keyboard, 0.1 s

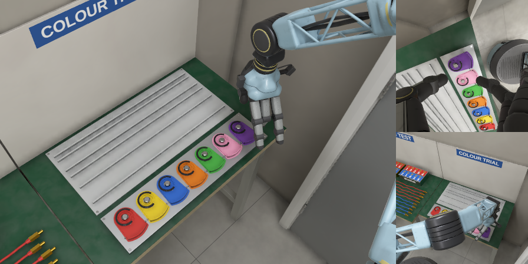R 198 837 676, -3 100 -1, 34 0 -94, 60, tips 0 -43 167, 30 124 157, 0 41 169, -30 125 157. Camera 951, 5 81 58, 100 -6 0

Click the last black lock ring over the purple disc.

> r1 x1
